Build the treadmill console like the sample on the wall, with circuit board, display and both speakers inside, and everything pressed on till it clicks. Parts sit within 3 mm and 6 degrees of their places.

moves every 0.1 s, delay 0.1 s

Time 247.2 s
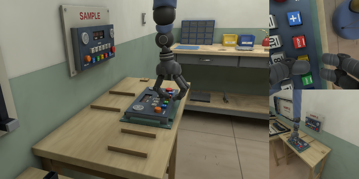C520 R538590461513599492584485449019t500481654i515522660m485522660e537394472

R503490499498502496500t500464516i500520512m500521512
R497471503501511498500t500450521i500521517m500521517
R491455506504523499500t500448514i500526515m500526515e525462493
R489451507507534499500t500473505i500518507m500518507
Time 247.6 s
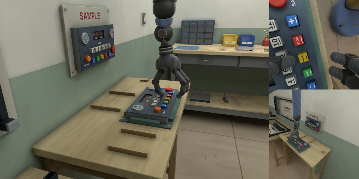C520 R536578462513599491573485434093t500432676i515547675m485547675e544383470

R486454507508541500500t500503501i500513503m500513503
R484460509508545502500t500515501e527472503
R483464509507545503500e524476501
R483467509506542503500t500506500e522480502
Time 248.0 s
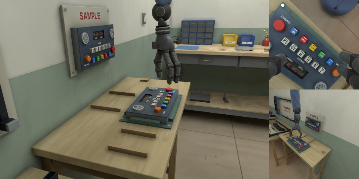C520 R529560465506600496516495401102t500435677i515560678m485560678e559367469

R484469507505539503500e521483505
R489476506504530502500e518491516
R494484504502520502500t500501500e514499525
R497492503501510501500e506502519
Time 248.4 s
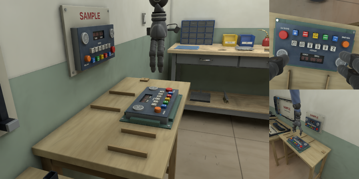C520 R523549468500600500469500405101t500437677i515560678m485560678e569361476

R500497501
hold
R502499499
hold
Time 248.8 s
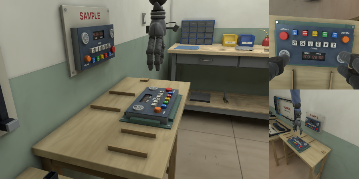C520 R522549468501600500467500406100t500438677i515560678m485560678e569361477

hold
hold
R502498501
hold
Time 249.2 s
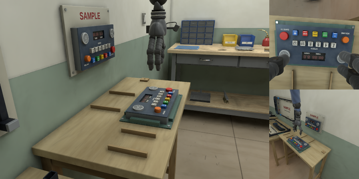C520 R522549468500600500467500406100t500438677i515560678m485560678e569361477

hold
R502499500
hold
hold
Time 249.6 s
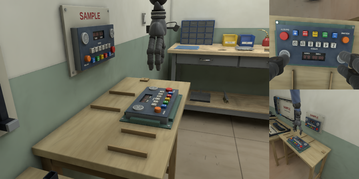C520 R523549468501600500467500406100t500438677i515560678m485560678e569361477

hold
hold
hold
hold
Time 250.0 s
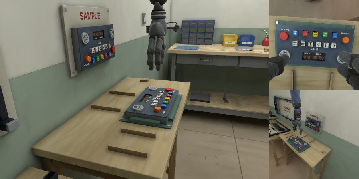C520 R523549468501600500467500406100t500438677i515560678m485560678e569361477

done
